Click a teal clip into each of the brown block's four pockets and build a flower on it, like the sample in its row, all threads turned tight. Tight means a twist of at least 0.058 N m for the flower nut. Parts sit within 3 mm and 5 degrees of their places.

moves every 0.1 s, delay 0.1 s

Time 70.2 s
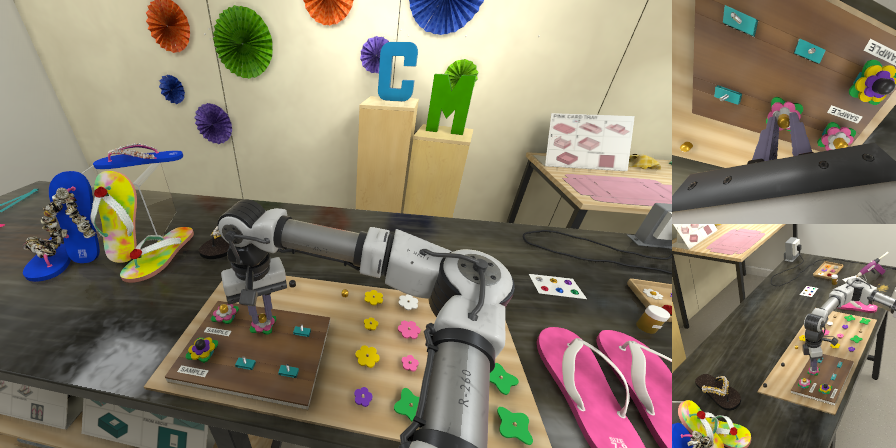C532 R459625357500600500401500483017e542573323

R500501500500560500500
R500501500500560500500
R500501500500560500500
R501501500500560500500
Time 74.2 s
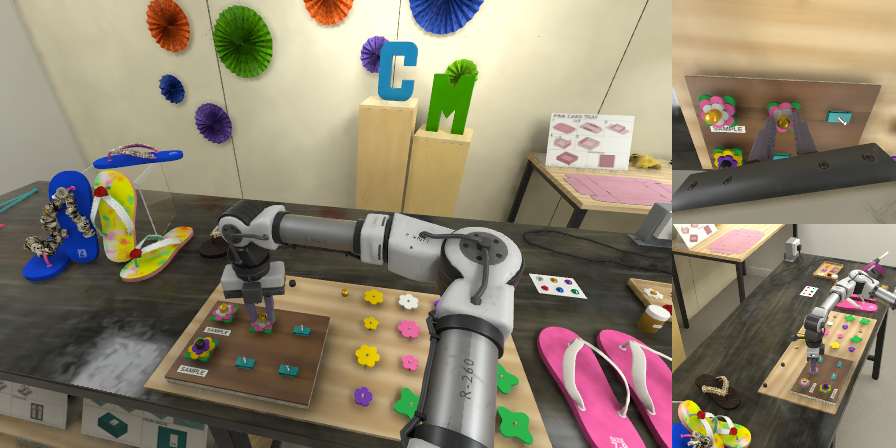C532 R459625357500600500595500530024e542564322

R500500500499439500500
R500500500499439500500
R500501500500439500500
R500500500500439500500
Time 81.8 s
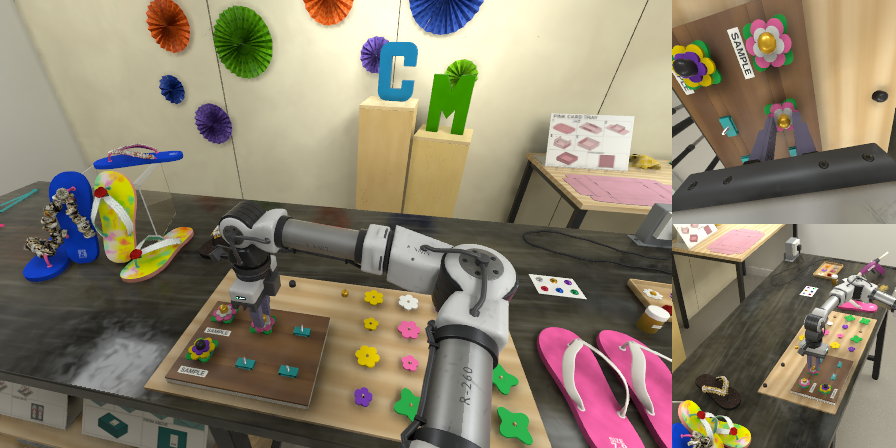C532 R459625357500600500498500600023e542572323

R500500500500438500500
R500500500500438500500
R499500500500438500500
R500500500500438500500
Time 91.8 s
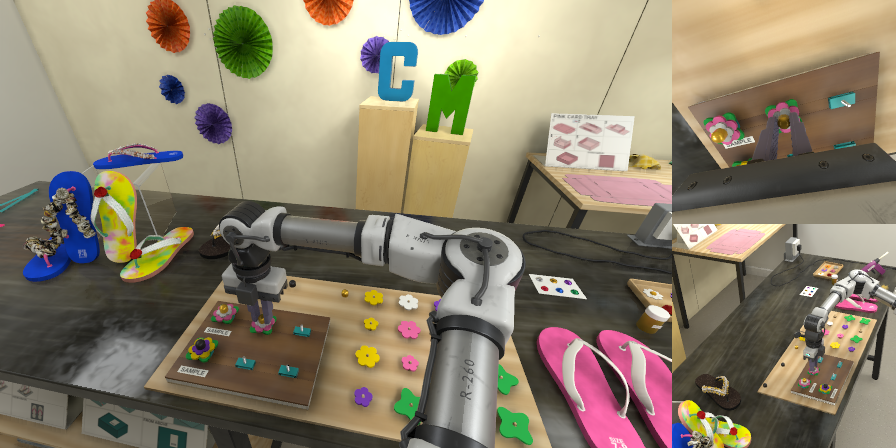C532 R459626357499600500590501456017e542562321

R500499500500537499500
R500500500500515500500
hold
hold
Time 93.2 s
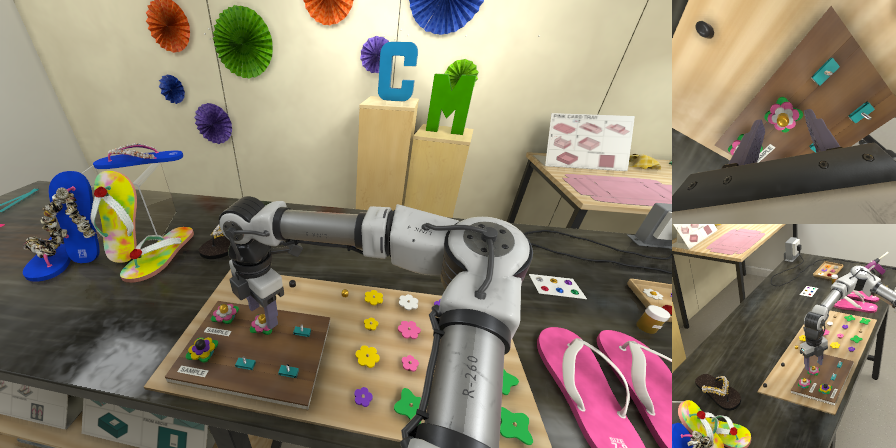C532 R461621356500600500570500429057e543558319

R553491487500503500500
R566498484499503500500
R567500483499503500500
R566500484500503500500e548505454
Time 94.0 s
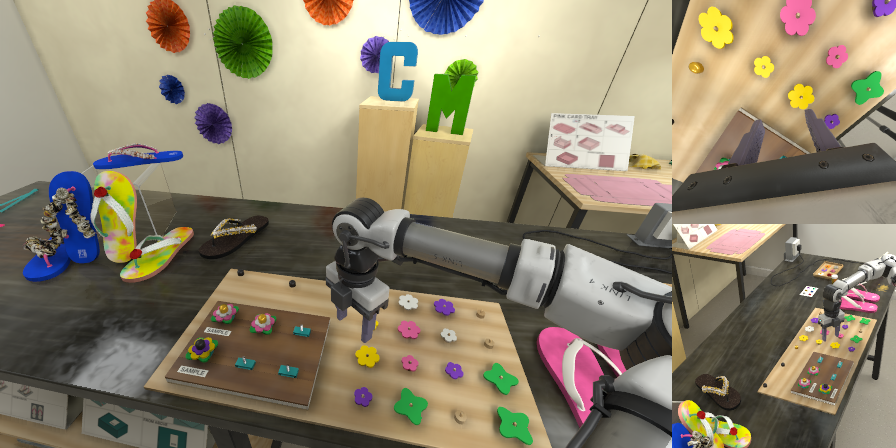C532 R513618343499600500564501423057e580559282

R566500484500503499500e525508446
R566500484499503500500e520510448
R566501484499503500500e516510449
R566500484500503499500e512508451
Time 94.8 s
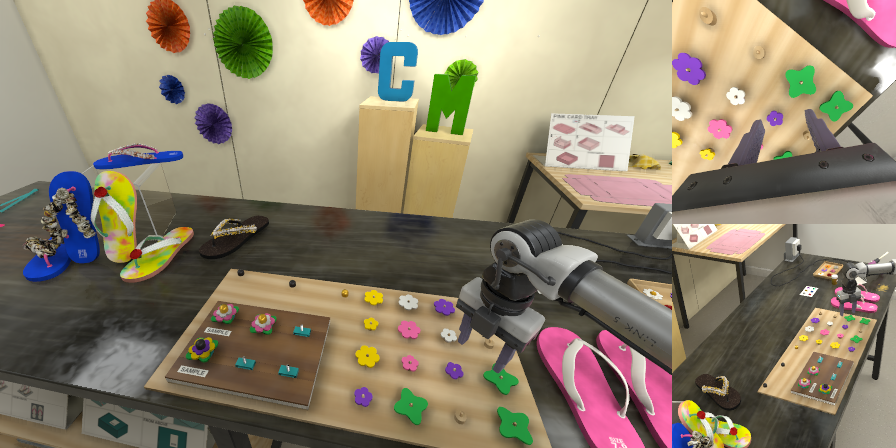C532 R567620329499600500558501418057e591567242

R523524494
R508520498
R502512500
hold
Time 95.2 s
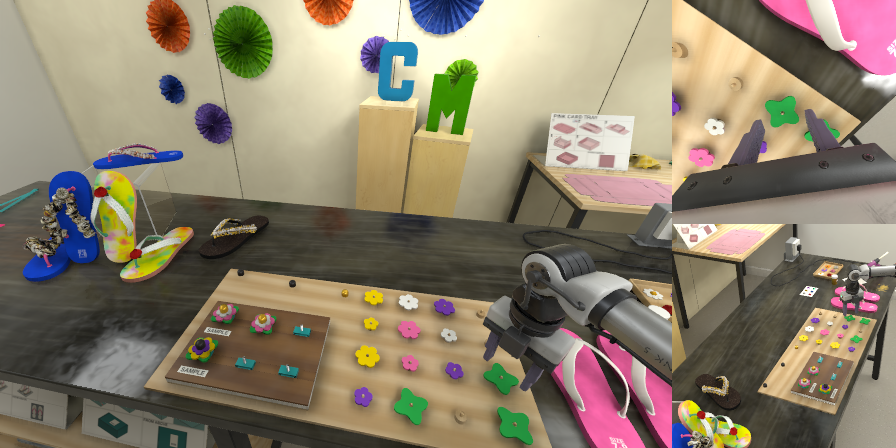C532 R573627328500600500557500418057e592570239

R499501500
hold
hold
R500506501500501500500
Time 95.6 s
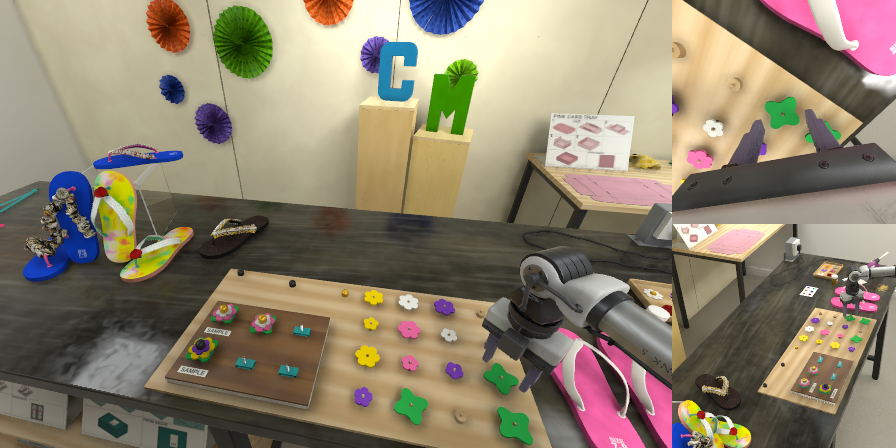C532 R573628328500600500557500418057e592570239

R500513502500502500500
R500516502
R500513501
R500508500
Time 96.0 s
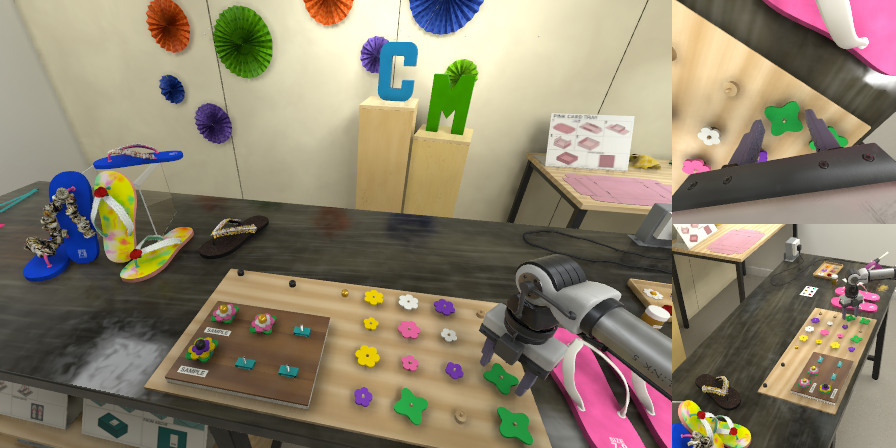C532 R573633328500600500555500417057e592573240

hold
R500500500
R500500500500500500481
hold
hold
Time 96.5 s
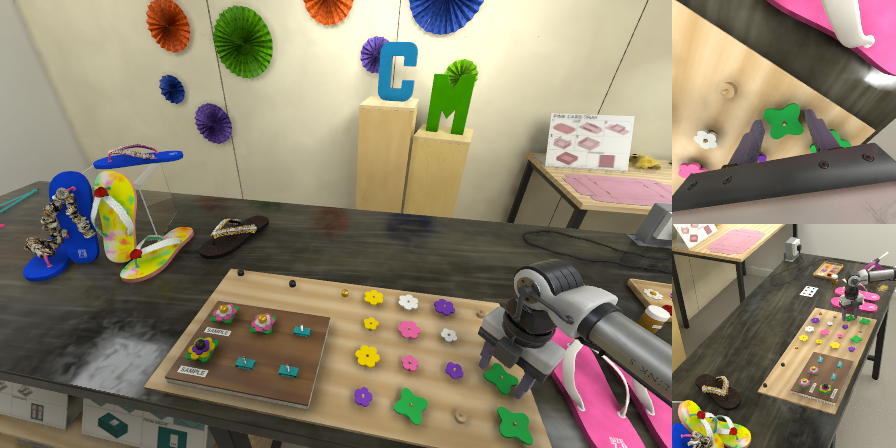C532 R573634328500600500555500417050e592573240

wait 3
R500500500500500500492
hold
hold
R500486500
R497472501500499500500
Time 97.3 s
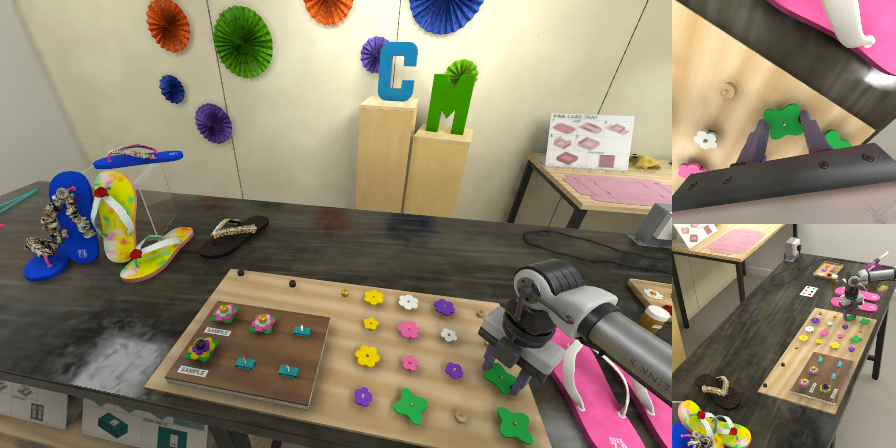C532 R573632328500600500555500417044e592572240

R484463504500496500500
R468464508500492500500e497484517
R453476512499488500500e497489528
R443490515499485500500
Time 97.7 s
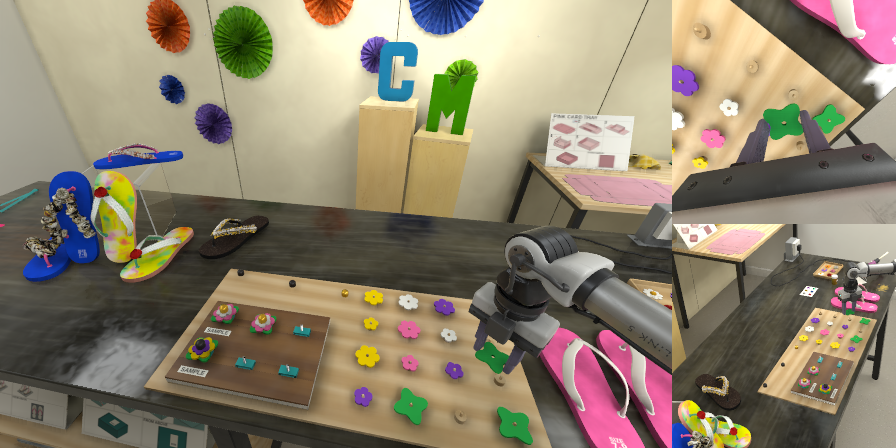C532 R562618331500600500564500423044e591565246

R439499516500484501500
R438500516500484501500
R439500516500485501500
R439500516500485500500
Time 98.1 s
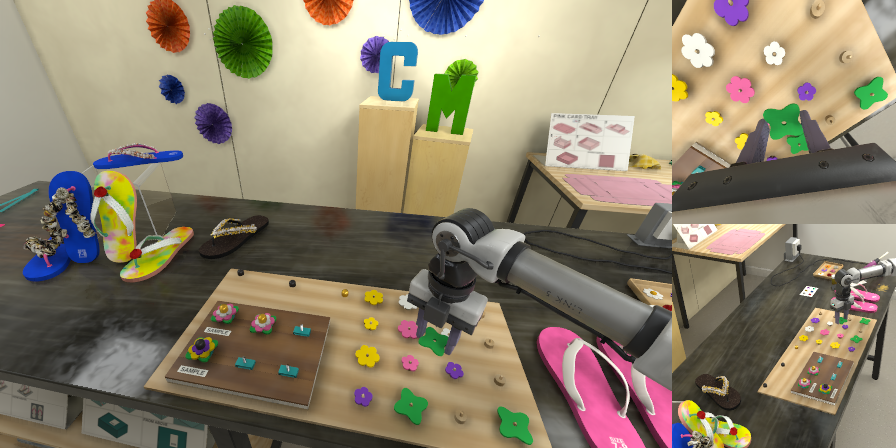C532 R536618338500600500580500440044e588563265

R439501516500484500500
R439500516501484500500
R439500516501484501500e474501551
R439500516500485501500e470502551
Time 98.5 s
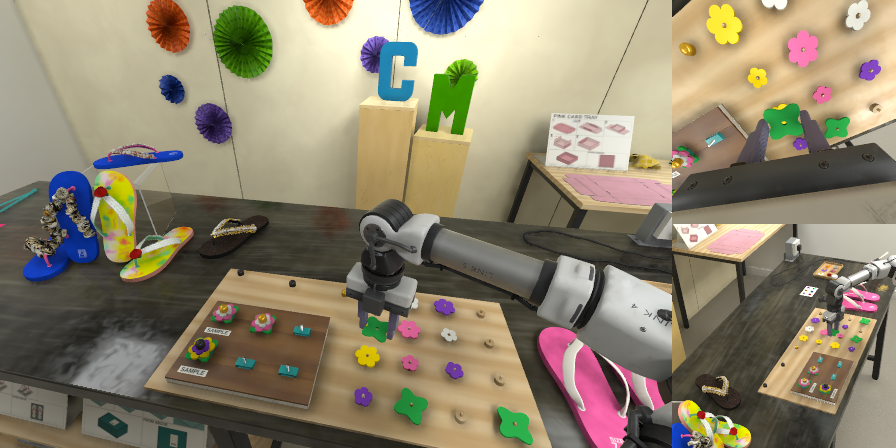C532 R510618345500600500591500460044e579562286

R439500516500485500500e465501550
R441500515500485500500
R449503513501487500500
R461506510501490501500
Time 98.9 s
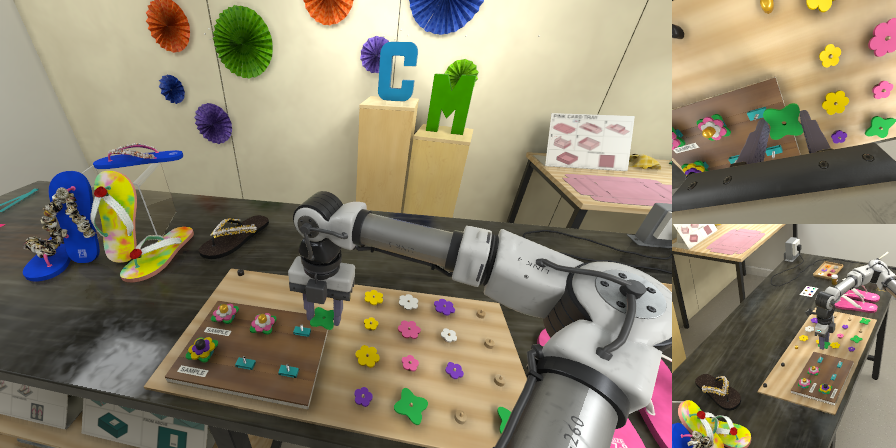C532 R486619352501600500598499479044e564562306

R477510506500494501500
R489513503500497500500
R496512501
R498508500
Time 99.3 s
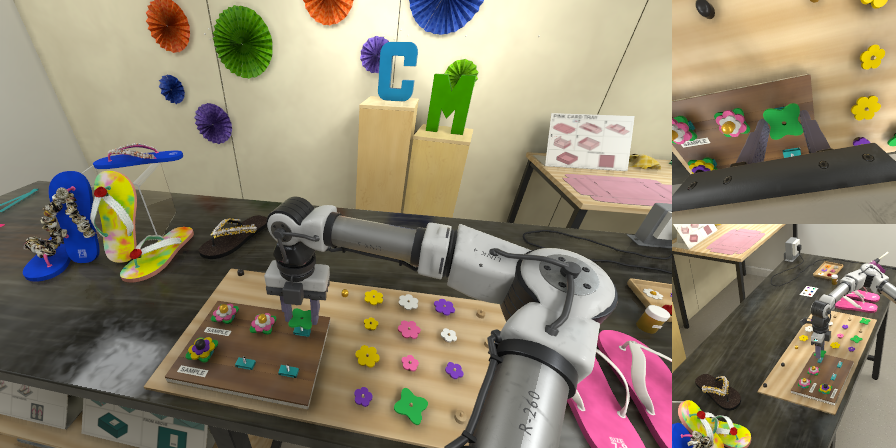C532 R480623353501600500599499485044e559564311

hold
hold
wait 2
R501502499500499500500
R501504499
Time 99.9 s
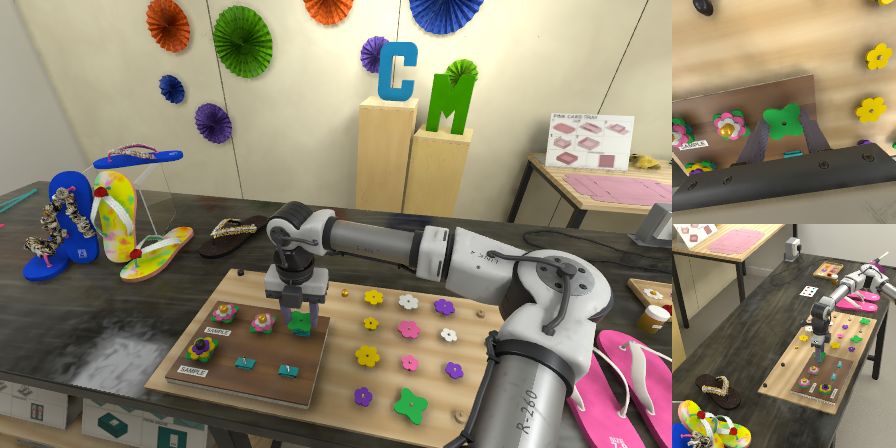C532 R480624353500600500599500485044e559565311

R501508499
R500511500
R500512500
R500511500
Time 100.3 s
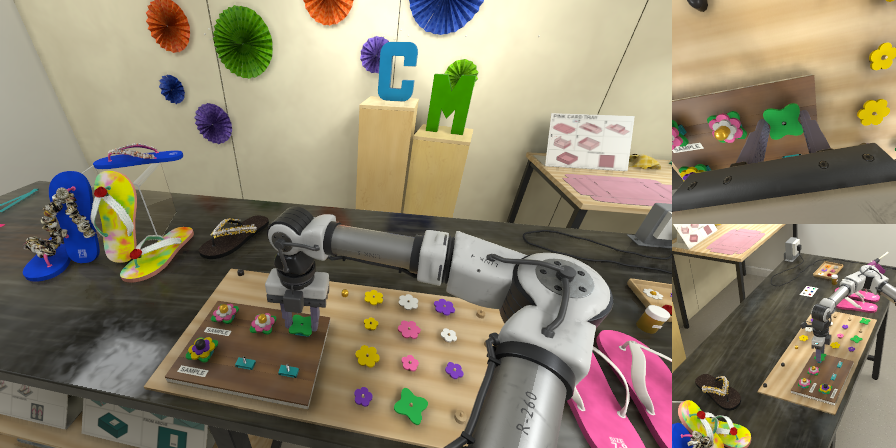C532 R480628353500600500599500486044e559566311

R500507499
hold
hold
hold
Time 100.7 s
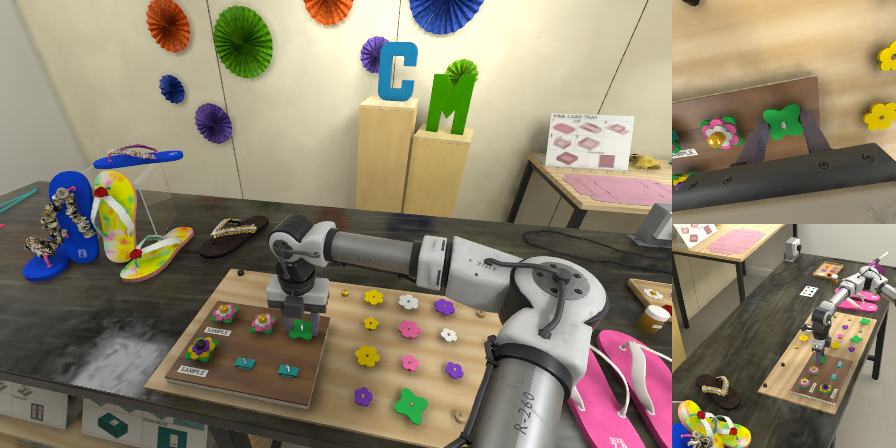C532 R480630353500600500599500486044e559567311

R500501500500500500510
hold
hold
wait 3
R500492500
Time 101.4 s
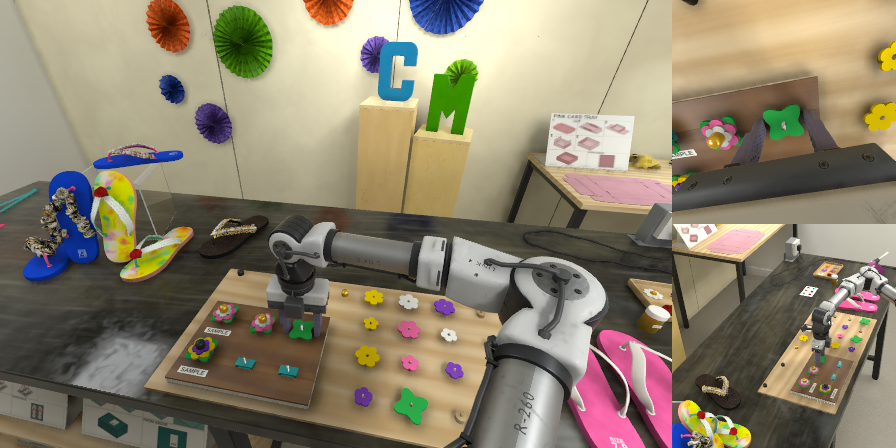C532 R480630353500600500599500486054e559567311

R501480501
R512472501500497501500
R531472502500491501503
R549479503500487500500
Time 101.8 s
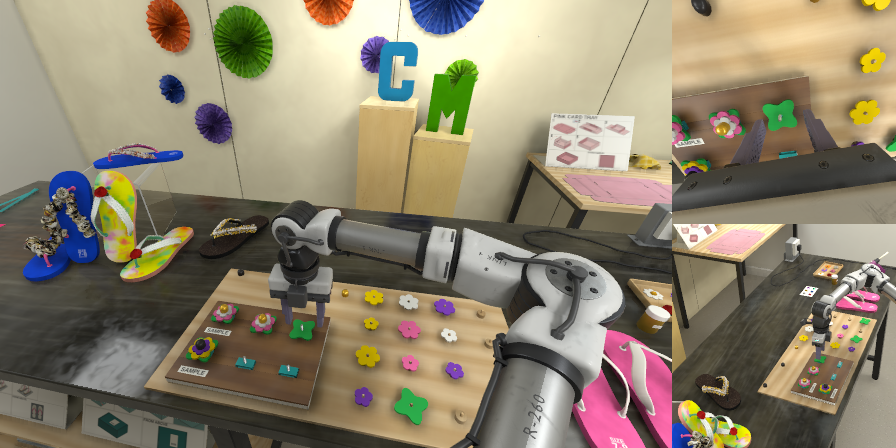C532 R486621353500600500600500492054e563563307

R558490503500484500500e532507468
R561498503499483500500
R563501503499483500500
R563501503500483499500
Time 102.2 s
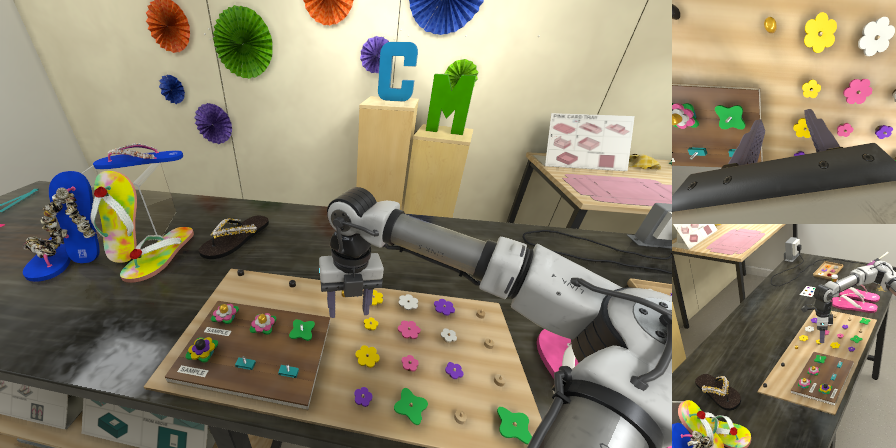C532 R511618354499600500599501515057e576567292

R562500503500483499500
R555504503500484500500
R542511503500488500500
R527517501500492500500
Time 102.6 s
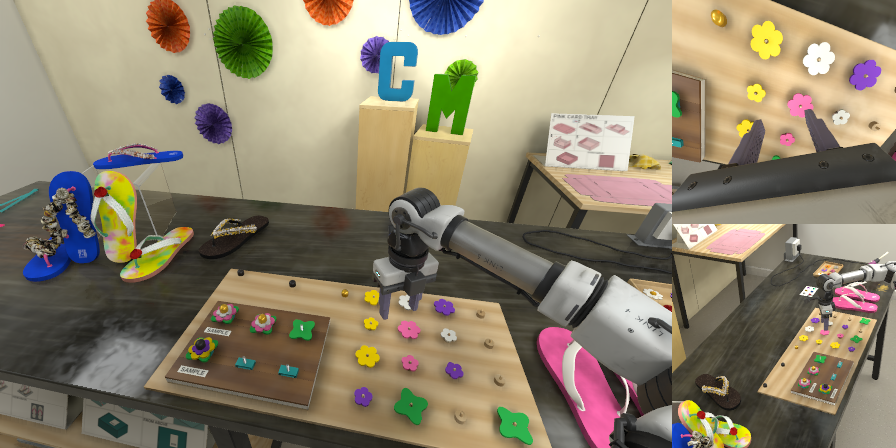C532 R533620355499600500593501536057e583571281

R514519501500496499500
R505517500
R501511500
R501505500500500500500
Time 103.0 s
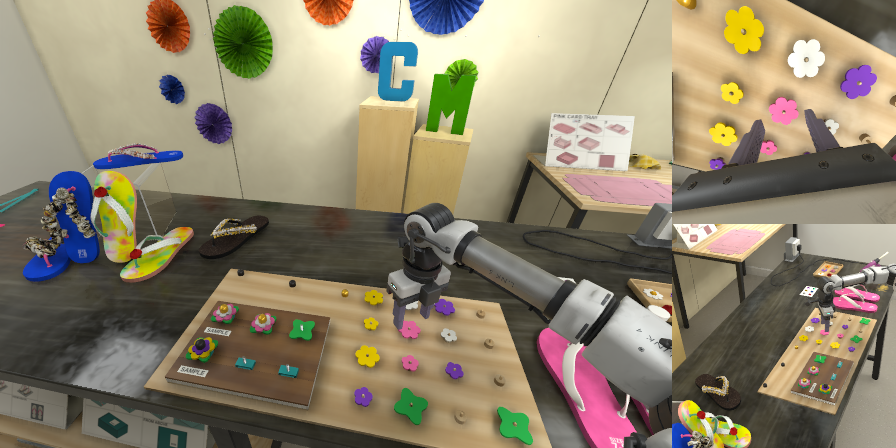C532 R537627355500600500592500540057e585574279

hold
R500500500
hold
hold
R499506500
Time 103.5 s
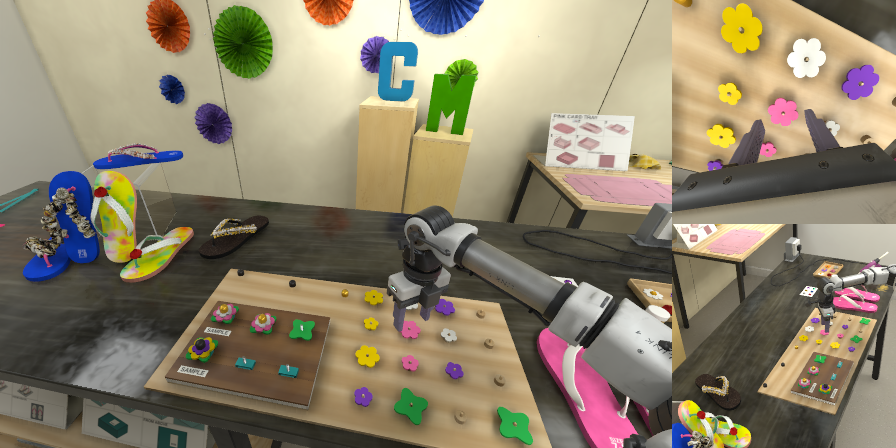C532 R537627355500600500592500540057e585574279

R499513501
R499516501500499500500
R499514500
R500508499
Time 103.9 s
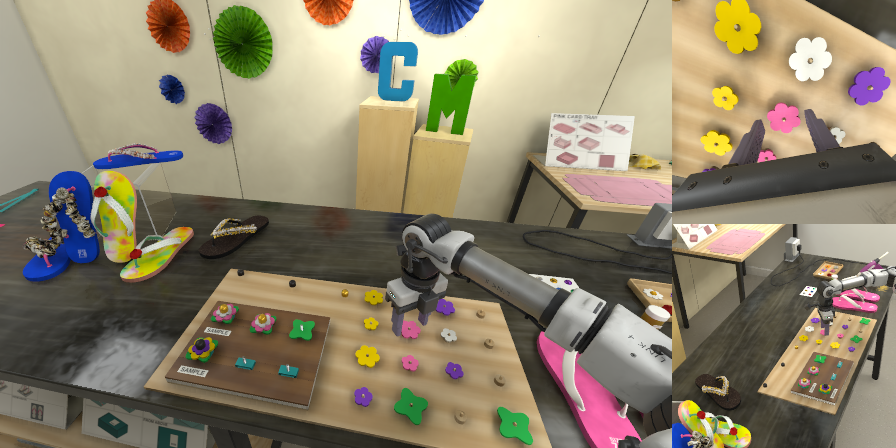C532 R537633356500600500591500541057e585577280

R500503500
hold
R500500500500500500481
hold
hold
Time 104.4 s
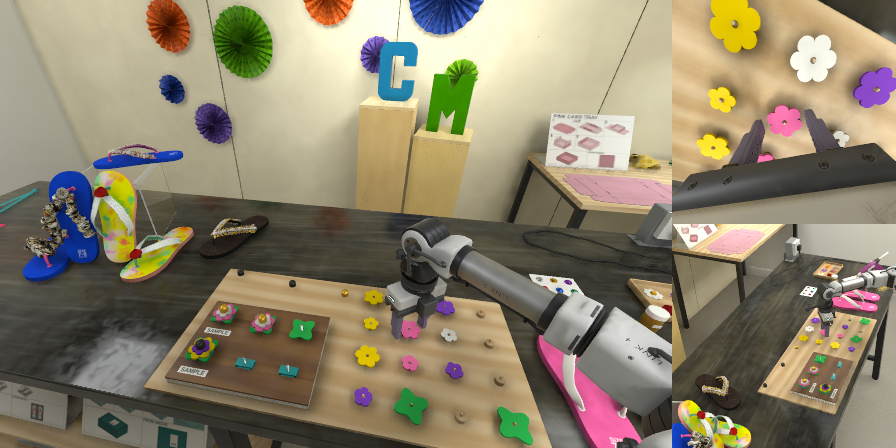C532 R537633356500600500591500541057e585577279

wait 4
R500500500500500500492
hold
hold
R500487500
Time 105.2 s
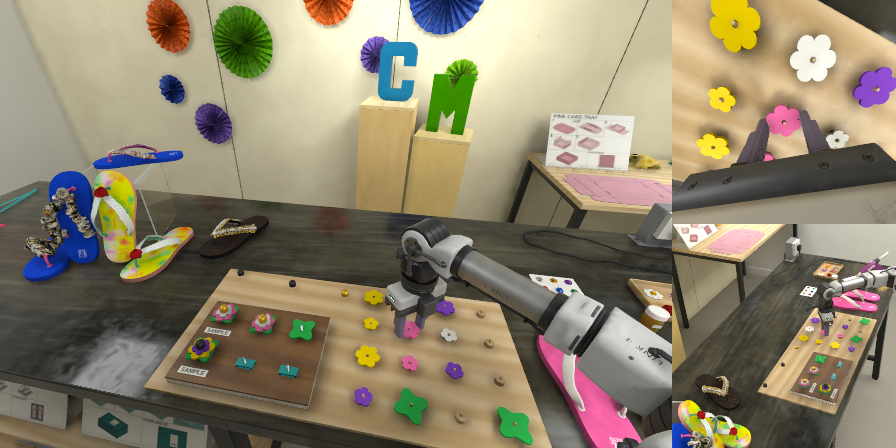C532 R537633356500600500591500541043e585577279

R497474500e498490502
R484464499500498500500e495485507
R468465499500495500500
R453476498500493500500
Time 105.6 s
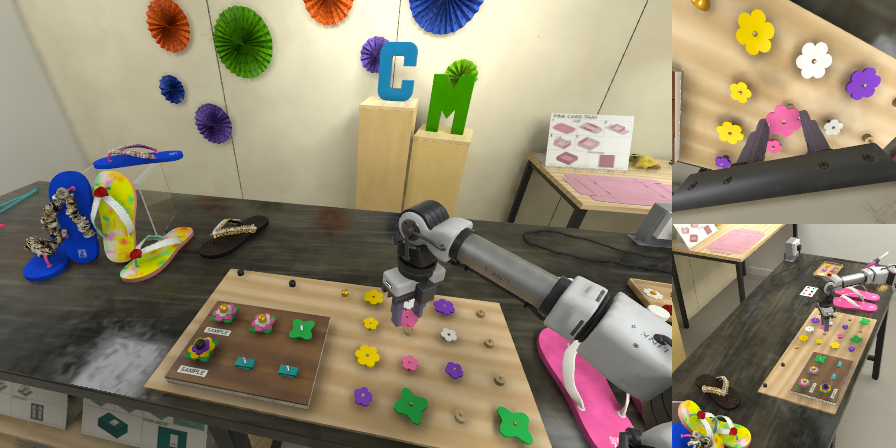C532 R530620355500600500590500544043e583571283

R443490497500492500500
R439499497500491500500
R438500497500490500500
R438500496500490501500
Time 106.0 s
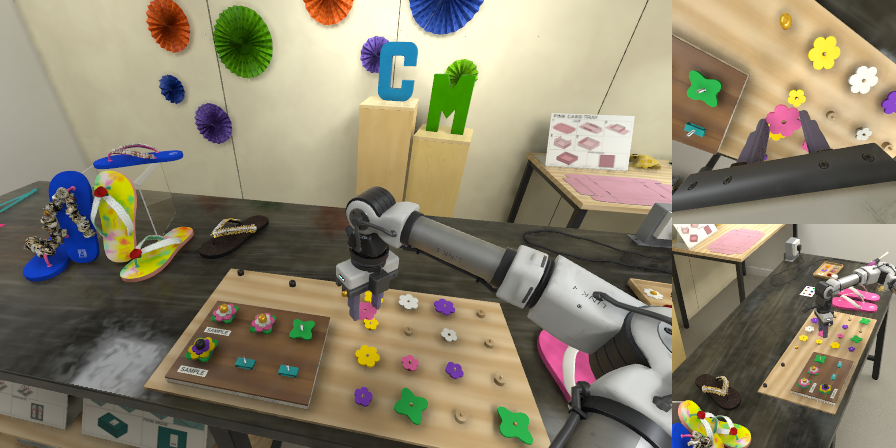C532 R506618354501600500584499555043e574568296

R440500497500491501500
R447502497500492500500
R457505498500493500500
R472510498
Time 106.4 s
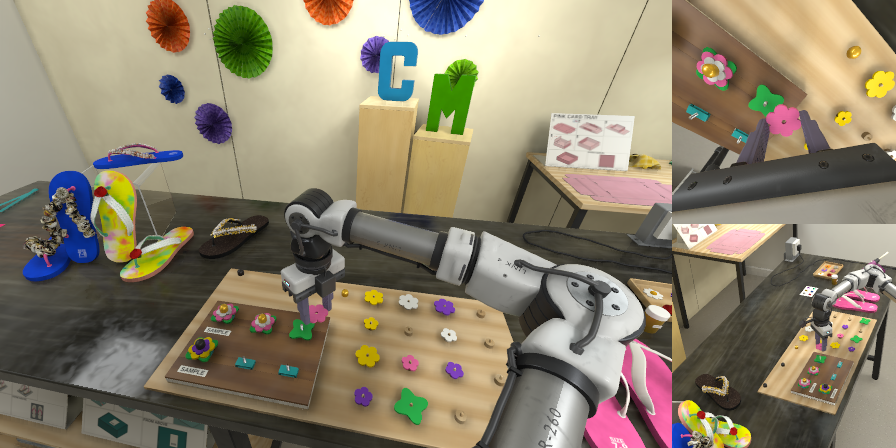C532 R484619353501600500576499564043e562566309

R486513499500498501500
R495511500
R498507500
hold
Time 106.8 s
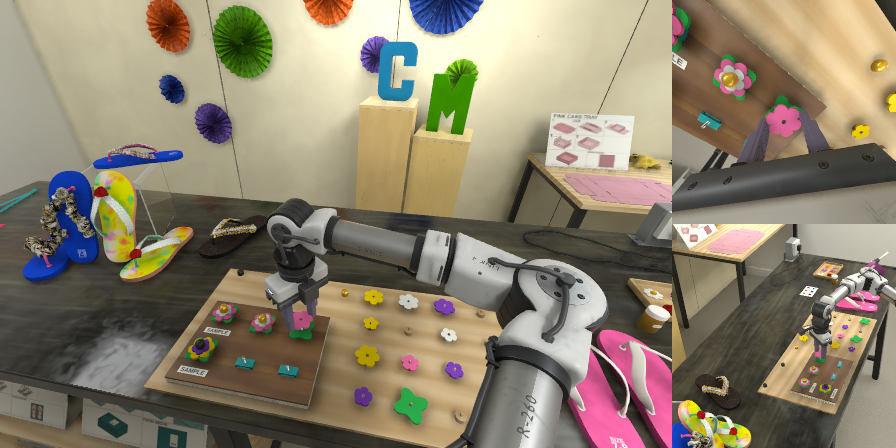C532 R479623353500600500575500566043e559568311

hold
hold
R501502500e500505501
R501504500
R501507500
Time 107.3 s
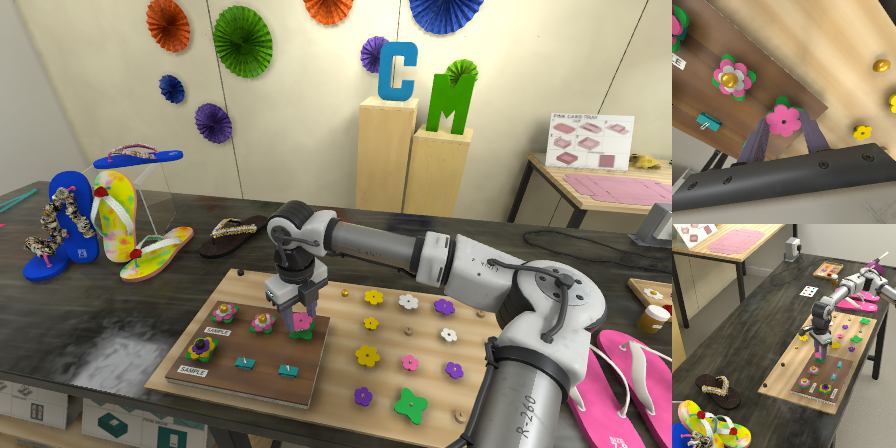C532 R480624353500600500575500566043e560570311

R501509500
R500510500
R500510500
R500506500
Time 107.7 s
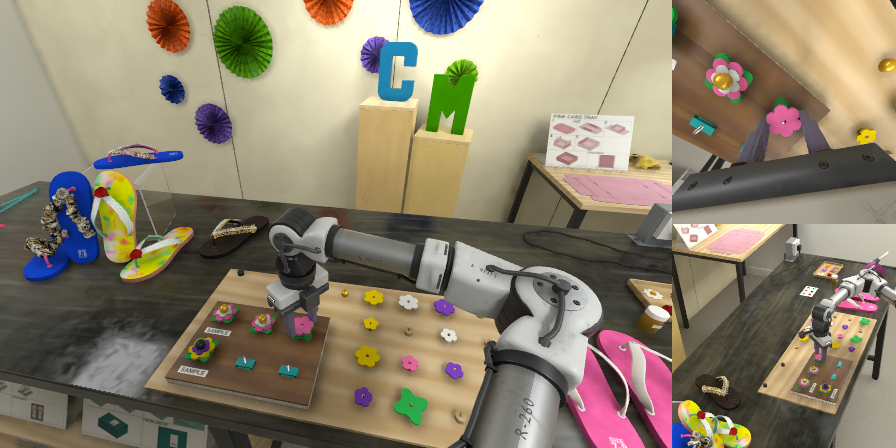C532 R480628353500600500575500566043e560572312

hold
hold
R500501500500500500510
hold
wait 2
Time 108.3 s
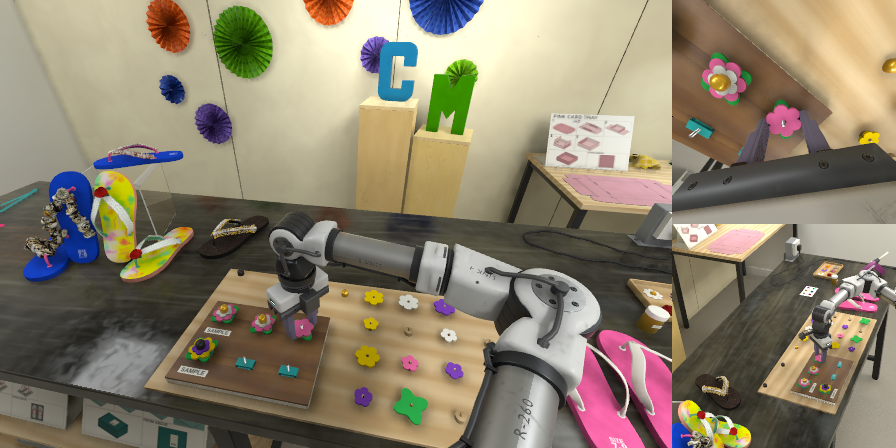C532 R480628353500600500575500566043e560572312

hold
hold
R501494500
R502481500
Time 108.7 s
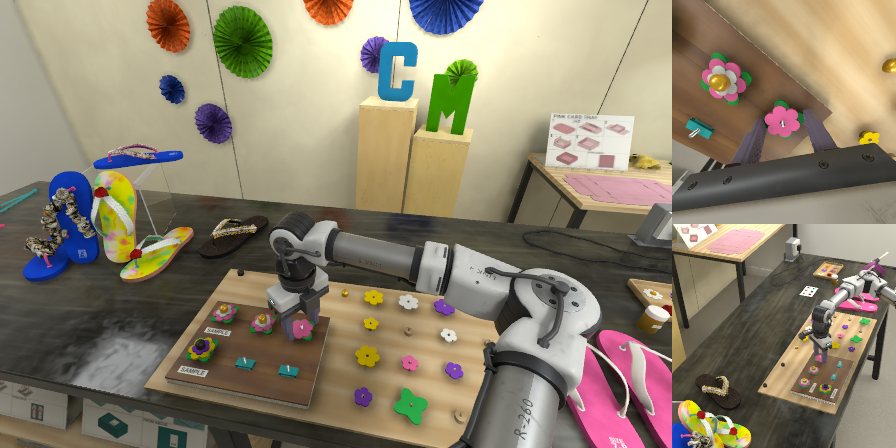C532 R480628353500600500575500566053e560572311

R514473500500497500491
R536476499500494500500
R554485500500491500500
R562493499499490500500
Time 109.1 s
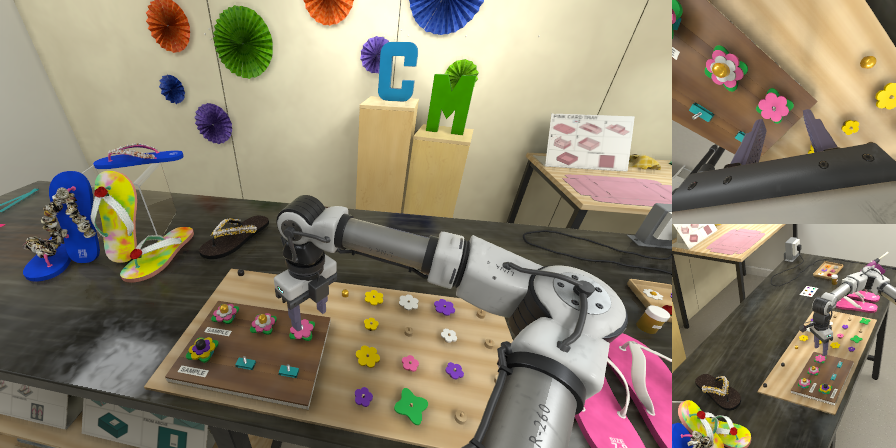C532 R490619353500600501571500570053e568568303

R564498499499489500500
R565501500500489499500e530511461
R566501500500489499500
R565500499500490500500
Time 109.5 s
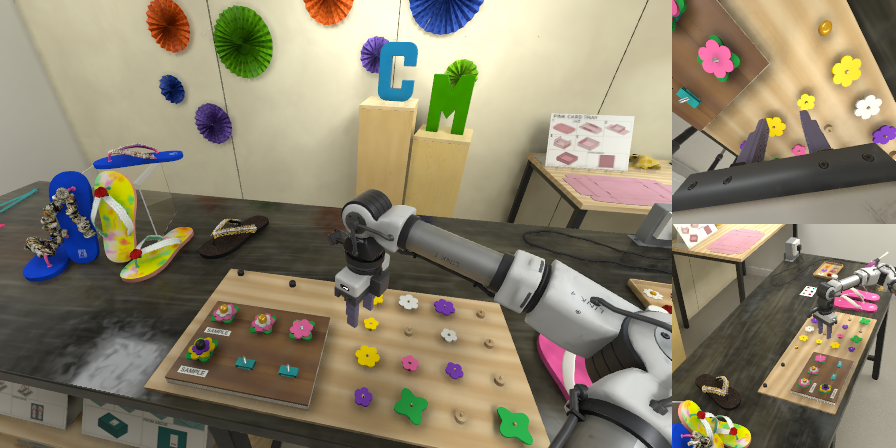C532 R517618352500600500559500580044e581572287

R565500499500490500500
R565500500500489499500
R559503500500490499500
R551509500500491500500
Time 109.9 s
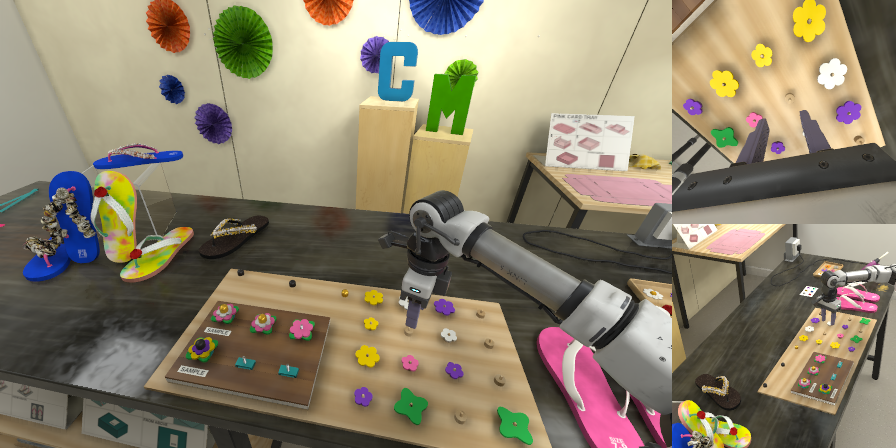C532 R544618352500600500546500589044e587575273

R537516499500494500500
R521520499500497499500
R508518500500498499500
R502512500
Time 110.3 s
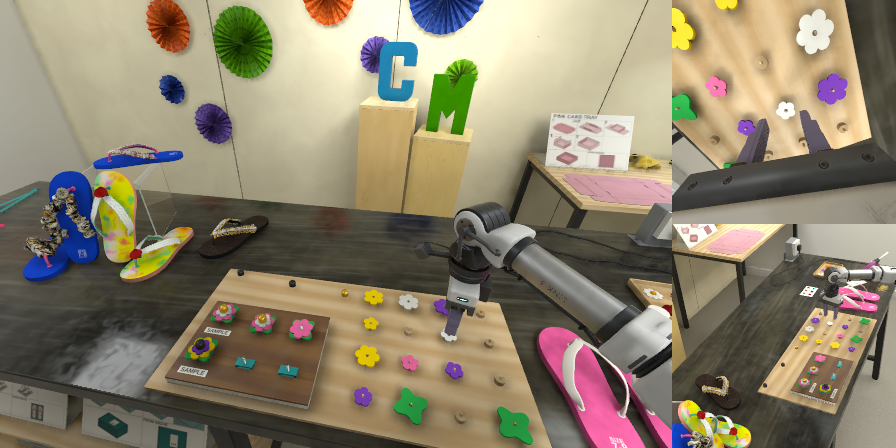C532 R557625351500600500540500592044e589579268

R500506501
hold
hold
hold
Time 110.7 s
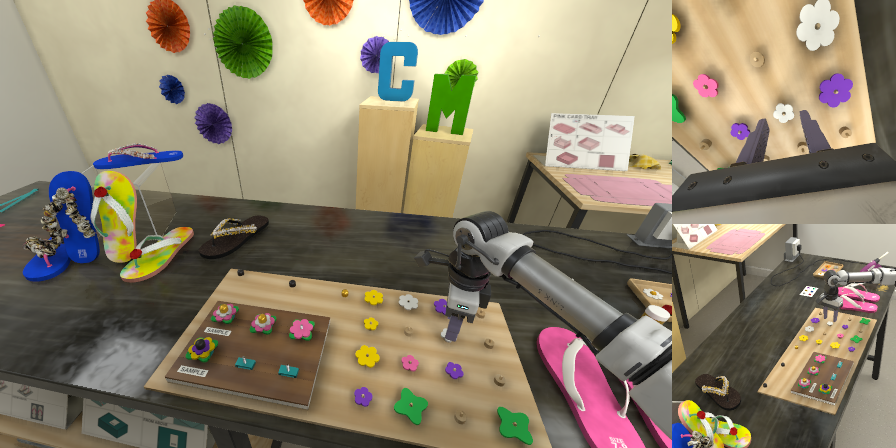C532 R557627352500600500539500592044e589579268

R500506499
R499512499
R499515499
R499513500
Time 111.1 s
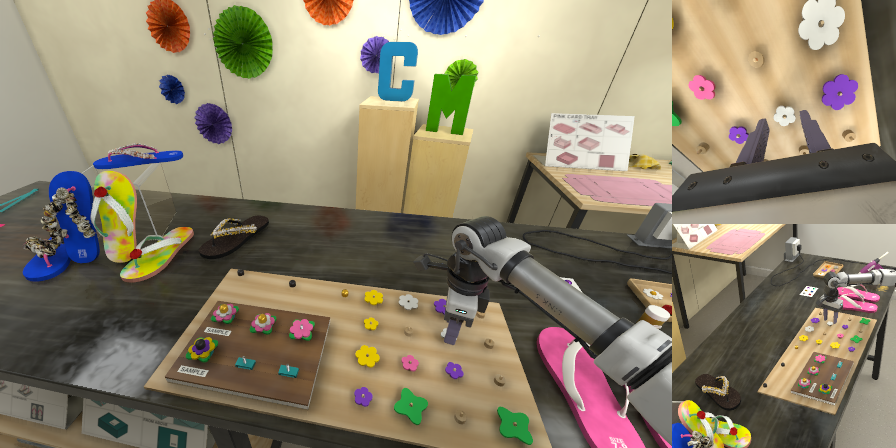C532 R557631351500600500539500592044e589581268

R500508500e500509501
Re500506500
R500501500
R500500500500500500481
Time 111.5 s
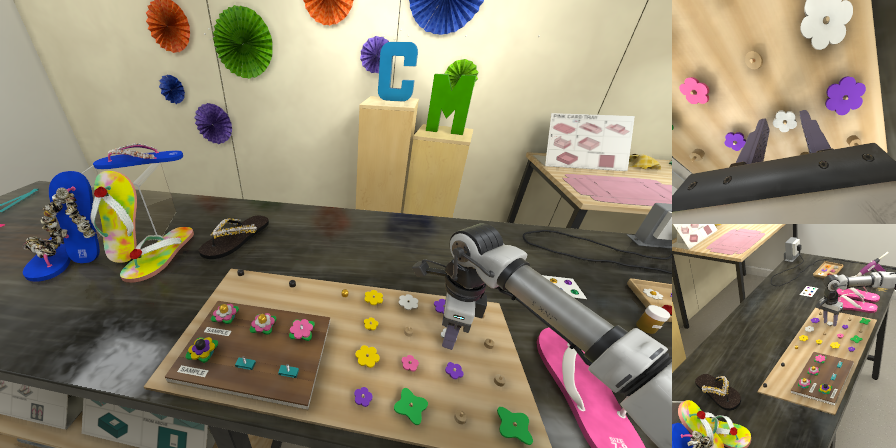C532 R557633351500600500539500592044e589584268

hold
hold
hold
hold
hold
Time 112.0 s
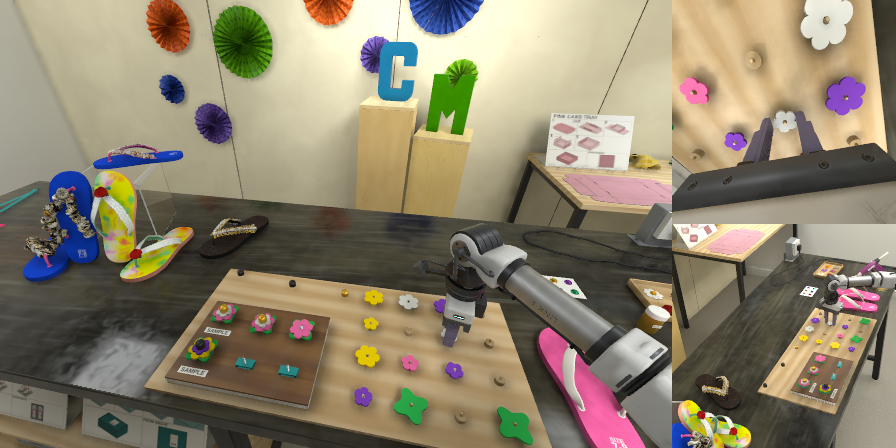C532 R557633352500600500539500592030e589584268

hold
hold
R500486500500500500492
R497472500
R481463500500497500500
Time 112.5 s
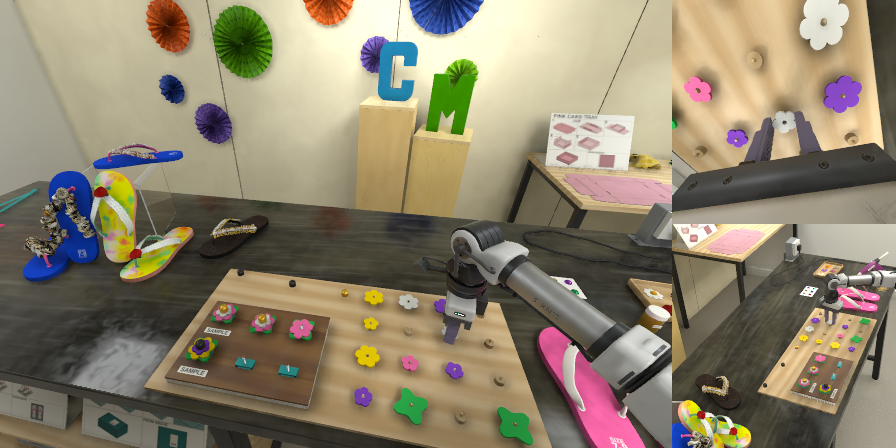C532 R556628351500600500539500592030e589581268

R462465500500494500500
R446478501500491500500
R438492501500490500500
R435500501499490500500
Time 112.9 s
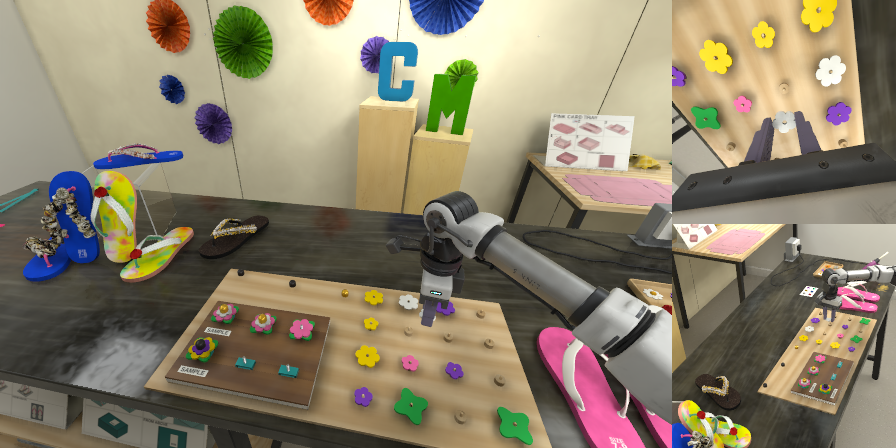C532 R536618352500600500528499596030e585575278

R435500501500490500500
R434500501500489501500
R434500500500489501500
R434500500500489501500
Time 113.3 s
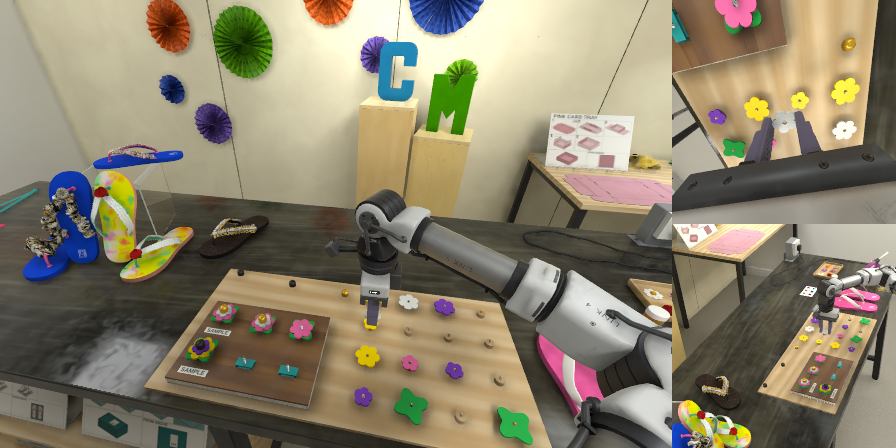C532 R509618352500600500513500599030e576572294

R436500501500489500500e466499541
R442501501500490500500
R450504501500492500500
R466509500500495501500
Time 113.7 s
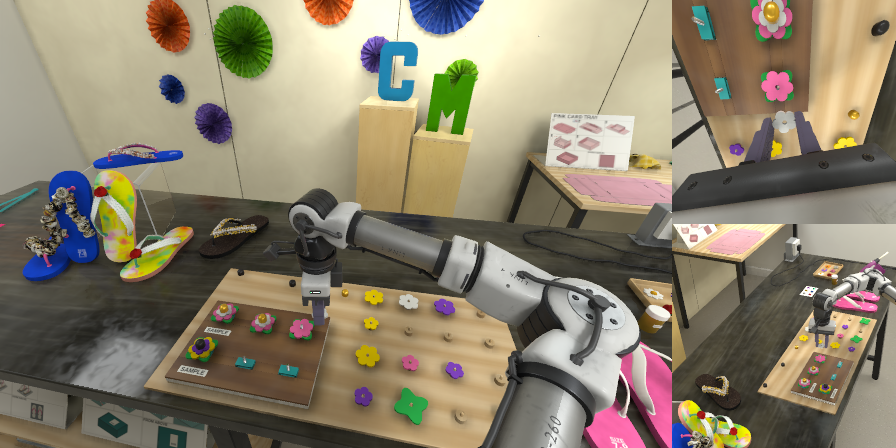C532 R484619353501600500499500600030e562571309

R482513500500497501500
R494512500
R498508500
hold
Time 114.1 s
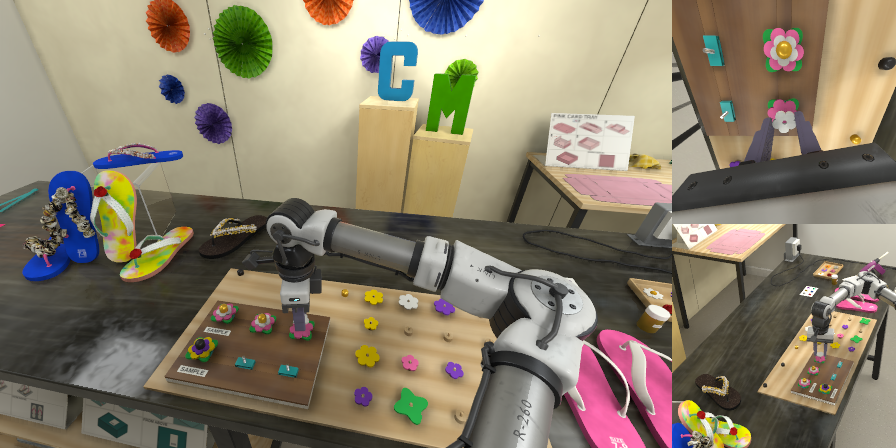C532 R479623353500600500496500600030e559573312

hold
hold
R501502500500501500500
R501504500500502500500
R500509499
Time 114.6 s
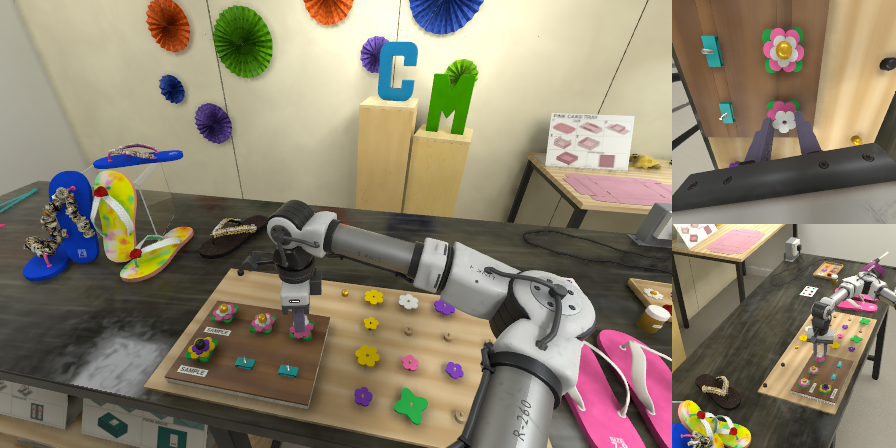C532 R480624353500600500497500600030e560574312

R500512499
R500509500
hold
hold
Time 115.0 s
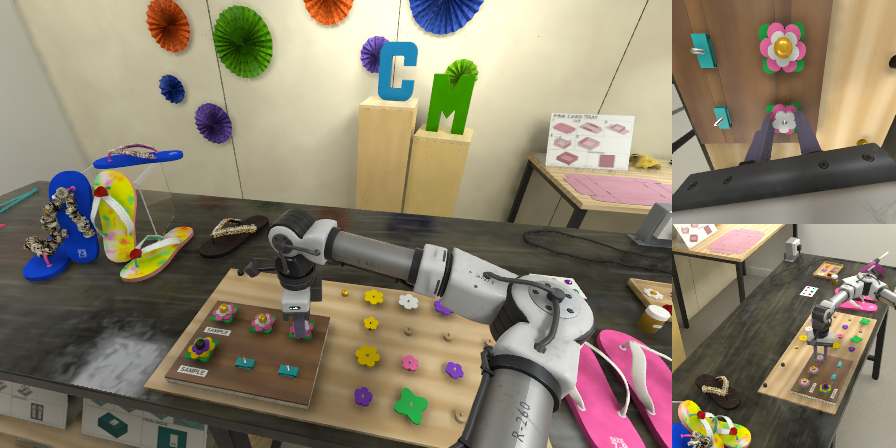C532 R480627353500600500498500600030e560575312

R500501500500500500511
hold
hold
hold
hold
